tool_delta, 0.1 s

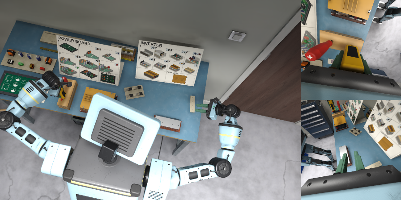R 372 1478 495, -77 57 27, 32 -1 95, 21. L -462 1572 608, 0 100 0, -20 0 -98, 42. Base. Camera 1738, 6 94 34, 100 -6 0

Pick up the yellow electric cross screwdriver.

R500500500 L500500484500500500490 B500500500
